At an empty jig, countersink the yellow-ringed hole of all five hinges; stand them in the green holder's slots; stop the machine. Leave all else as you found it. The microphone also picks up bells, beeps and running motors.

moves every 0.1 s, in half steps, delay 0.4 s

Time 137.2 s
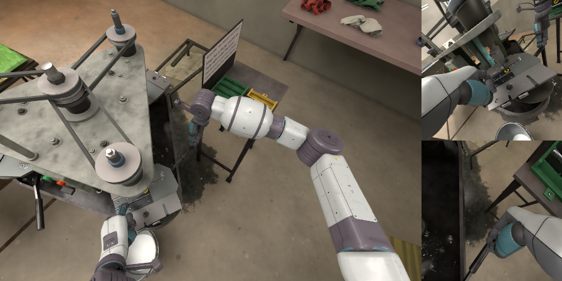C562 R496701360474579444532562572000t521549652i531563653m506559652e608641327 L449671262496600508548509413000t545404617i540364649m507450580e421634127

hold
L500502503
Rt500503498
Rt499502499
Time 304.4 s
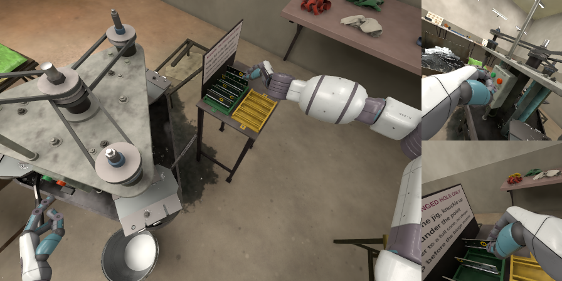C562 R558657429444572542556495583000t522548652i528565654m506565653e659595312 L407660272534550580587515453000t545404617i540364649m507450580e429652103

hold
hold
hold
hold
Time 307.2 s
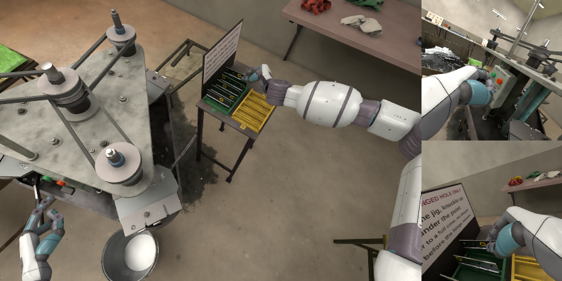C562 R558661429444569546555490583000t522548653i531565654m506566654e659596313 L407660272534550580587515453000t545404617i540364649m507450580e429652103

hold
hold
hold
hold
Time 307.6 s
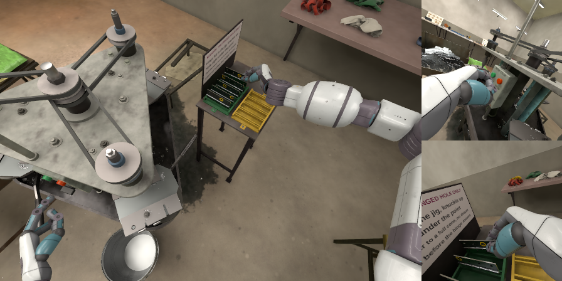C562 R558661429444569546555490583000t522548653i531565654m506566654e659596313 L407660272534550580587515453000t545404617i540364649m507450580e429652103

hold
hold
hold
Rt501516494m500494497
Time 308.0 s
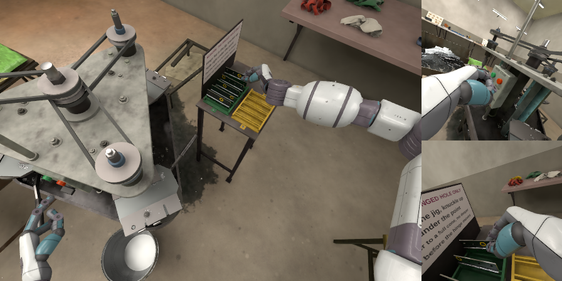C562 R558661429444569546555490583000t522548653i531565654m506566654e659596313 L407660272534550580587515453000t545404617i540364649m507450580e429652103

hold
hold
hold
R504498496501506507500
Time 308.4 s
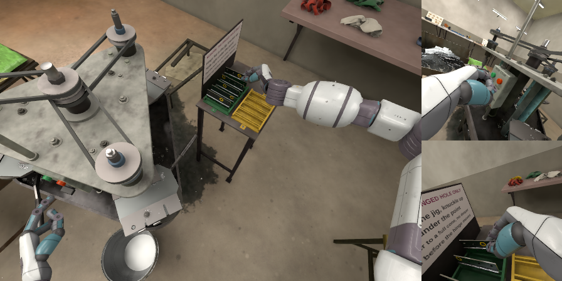C562 R558661429444569546555490583000t522548653i531564654m506566654e659596313 L407660272534550580587515453000t545404617i540364649m507450580e429652103

R509494492501510513500
R510490490501512513500
R507490493500510511500
R504494496
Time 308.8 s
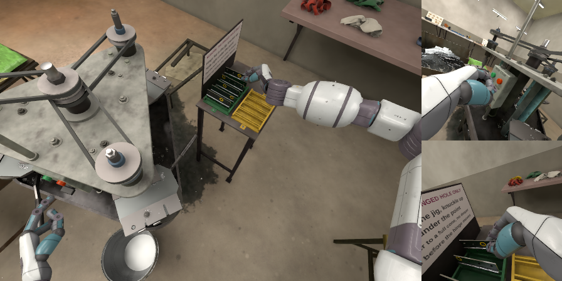C562 R558661429443568547556491582000t522548653i531565654m506566654e659596313 L407660272534550580587515453000t545404617i540364649m507450580e429652103

hold
hold
hold
hold
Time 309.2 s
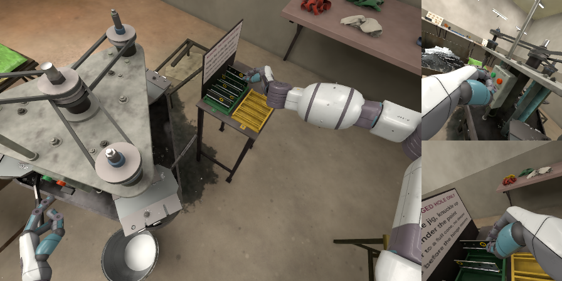C562 R559659427441563551562495578000t522548653i531565654m506566654e660595312 L407660272534550580587515453000t545404617i540364649m507450580e429652103

hold
hold
hold
hold
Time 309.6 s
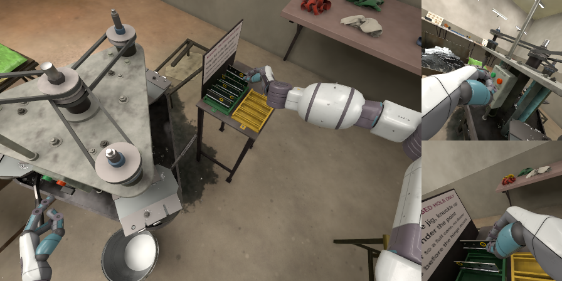C562 R559659427442563551562495578000t522548653i531565654m506566654e660595312 L407660272534550580587515453000t545404617i540364649m507450580e429652103

hold
hold
hold
hold
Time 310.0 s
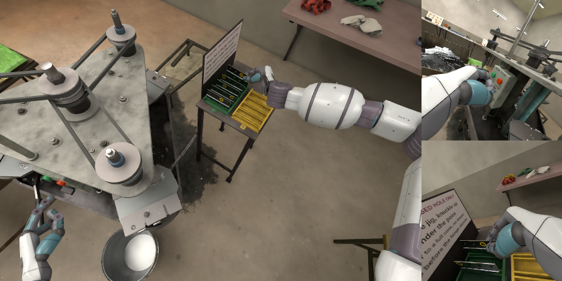C562 R559659427442563551562495578000t522548653i531565654m506566654e660595312 L407660272534550580587515453000t545404617i540364649m507450580e429652103

hold
hold
hold
hold
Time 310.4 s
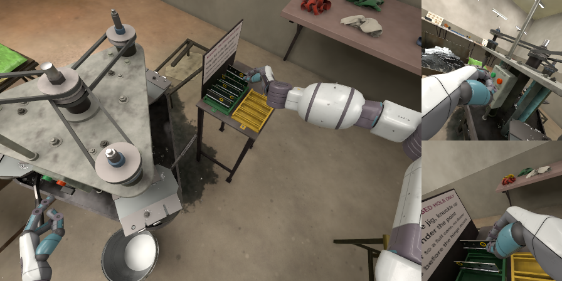C562 R559659427442563551562495578000t522548653i531565654m506566654e660595312 L407660272534550580587515453000t545404617i540364649m507450580e429652103

hold
hold
hold
R497498500499500496500
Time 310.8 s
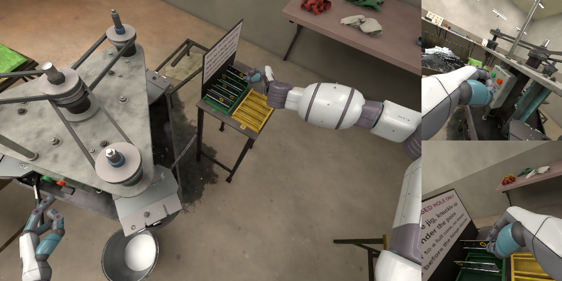C562 R559659427442563551562495578000t522548653i531565654m506566654e660595312 L407660272534550580587515453000t545404617i540364649m507450580e429652103

R493494504494498489500
R489492506493498484500
R493496504494498489500
R496506499
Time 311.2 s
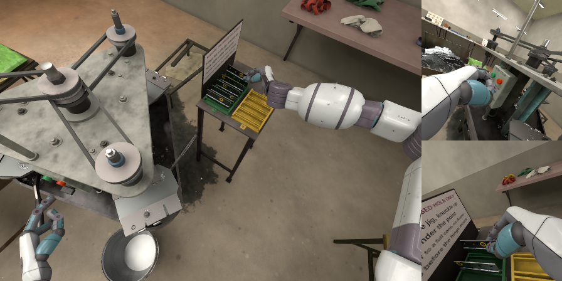C562 R559659428442564550562494578000t522548653i531565654m506566654e660595312 L407660272534550580587515453000t545404617i540364649m507450580e429652103

R500510500t502516494
R499512501
R497510503
R499510501501502501500
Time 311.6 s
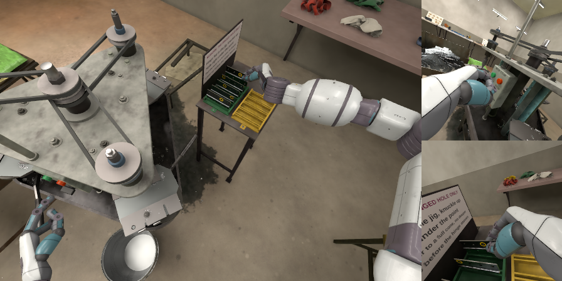C562 R558659428447570547561493579000t522548653i531565654m506566654e658597313 L407660272534550580587515453000t545404617i540364649m507450580e429652103

R500510500503500503500
R503512497506500503500
R503512497504500504500
R503512497504500504500
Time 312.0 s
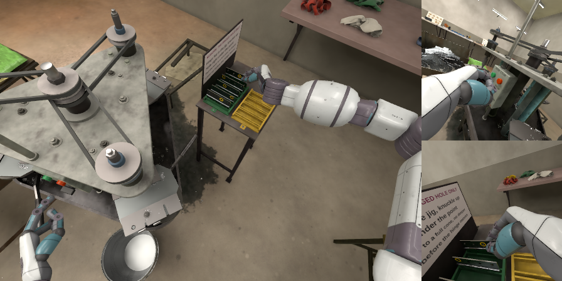C562 R558661429447570548561493579000t522548653i531565654m506566654e657598314 L407660272534550580587515453000t545404617i540364649m507450580e429652103

R503510497
hold
R500500500501500501500
hold
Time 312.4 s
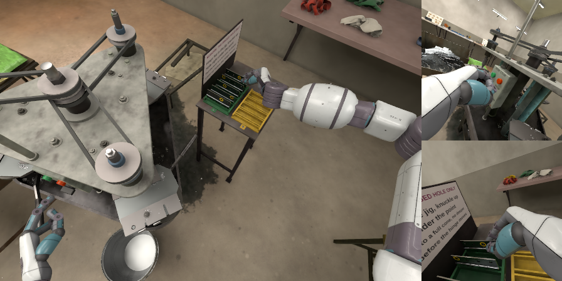C562 R558664428445568549561492579000t522548653i531565654m506566654e658598314 L407660272534550580587515453000t545404617i540364649m507450580e429652103

R500500500
hold
hold
hold
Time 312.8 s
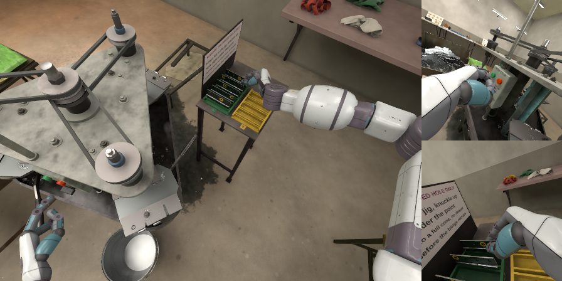C562 R558665428445567550561492579000t522548653i531565654m506566654e658598314 L407660272534550580587515453000t545404617i540364649m507450580e429652103

hold
hold
hold
hold
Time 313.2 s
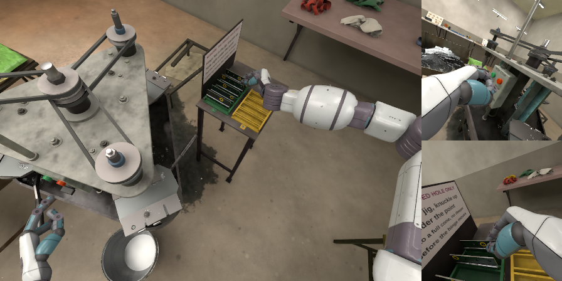C562 R558665428445567550561492579000t522548653i531565654m506566654e658598314 L407660272534550580587515453000t545404617i540364649m507450580e429652103

hold
hold
hold
hold
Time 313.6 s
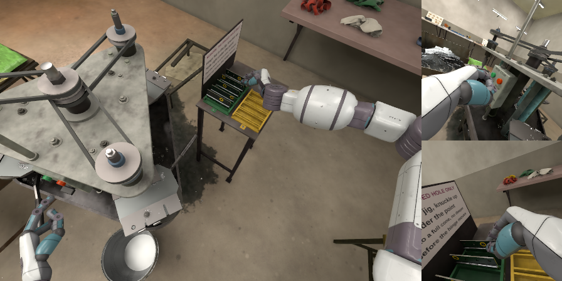C562 R558665428445567550561492579000t522548653i531565654m506566654e658598314 L407660272534550580587515453000t545404617i540364649m507450580e429652103

hold
Rt503515495i498487494m501494497
hold
hold
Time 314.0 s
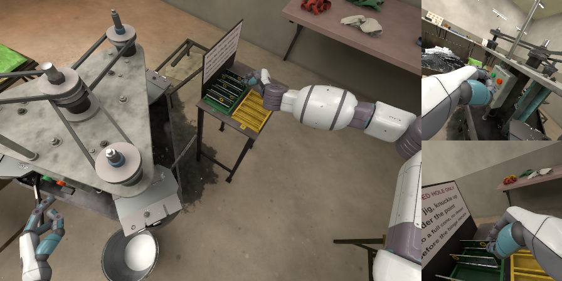C562 R558665428445567550561492579000t522548653i531565654m506566654e658598314 L407660272534550580587515453000t545404617i540364649m507450580e429652103

hold
hold
hold
hold
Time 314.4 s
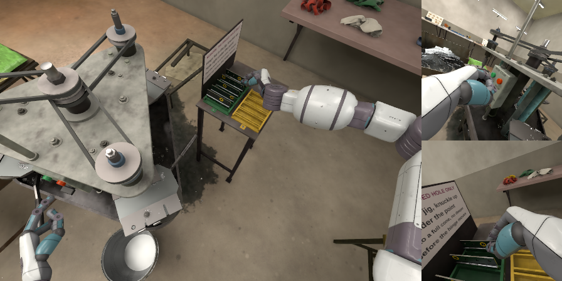C562 R558665428445567550561492579000t522548653i529564654m507565654e658598314 L407660272534550580587515453000t545404617i540364649m507450580e429652103

hold
hold
hold
hold
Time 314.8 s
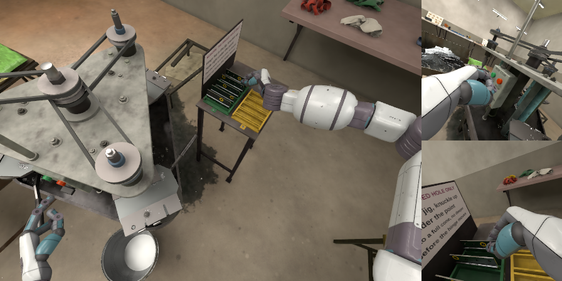C562 R558665428445567550561492579000t522548653i529564654m507565654e658598314 L407660272534550580587515453000t545404617i540364649m507450580e429652103

hold
hold
hold
Rt502515495i500488495m500494497
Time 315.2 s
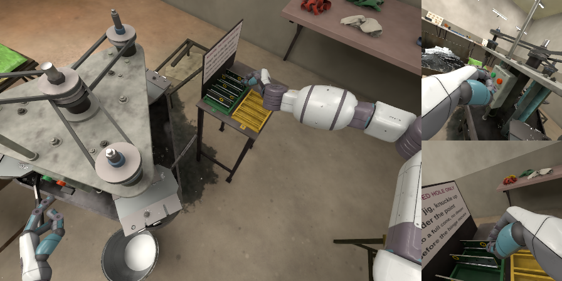C562 R558665428445567550561492579000t522548653i529564654m507565654e658598314 L407660272534550580587515453000t545404617i540364649m507450580e429652103

Rt501507498i500494498m500497499
Rt500499500i500501500m501500500
Rm500501500
hold
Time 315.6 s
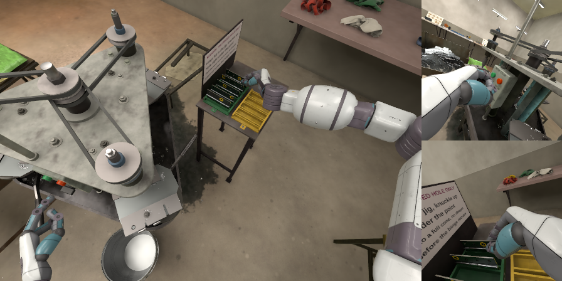C562 R558665428445567550561492579000t522548653i529564654m506565654e658598314 L407660272534550580587515453000t545404617i540364649m507450580e429652103

Rt500499500i500501500m500501500
Ri500501500m500502500
Rt500495500i500506500m500507500
Rt500494500i500508500m500507500
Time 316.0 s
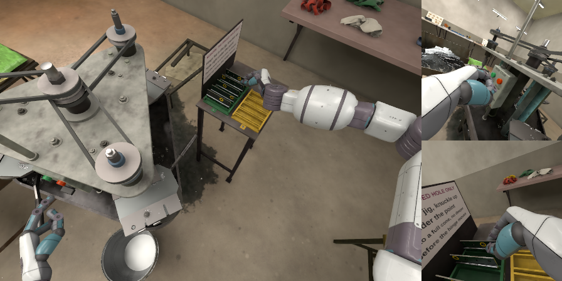C562 R558665428445567550561492579000t522546653i529566654m507567654e658598314 L407660272534550580587515453000t545404617i540364649m507450580e429652103

Rt500495500i501507500m499506500
Rt500499500
L503500509
L507500524
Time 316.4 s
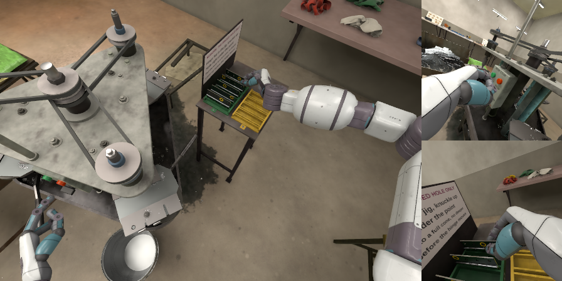C562 R558665428445567550561492579009t522542653i529571654m507572654e658598314 L407660272534550580587515453000t545404617i540364649m507450580e429652103

L510500533
L510500533
L508500526
L508500523
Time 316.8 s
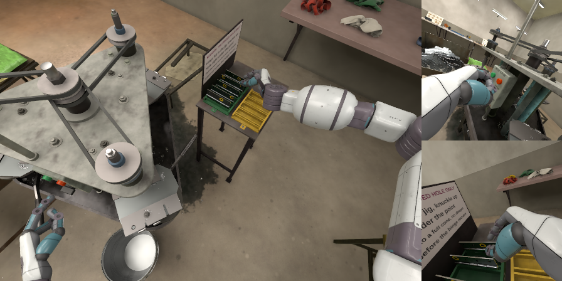C562 R558665428445567550561492579014t522541653i530575654m506575654e658598314 L408660273534550580587515453000t545404617i540364649m507450580e429652105

R506494494 L506500517
R513484487 L506500514
R521474482
R523472480 L503502506500500500500
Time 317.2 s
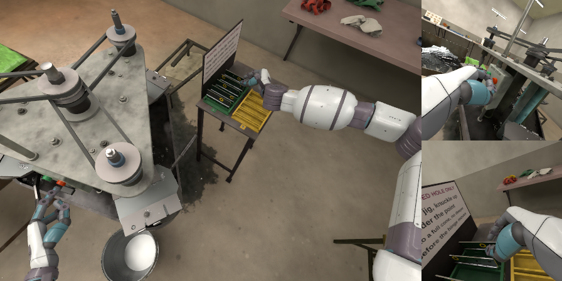C562 R558665428445567550561492579013t522541653i530575654m506575654e658598314 L410660279534550580587515453000t545404617i540364649m507450580e429654110

R524472479 L500502497
R523474478 L497502489
R523474480 L494500486
R518478485
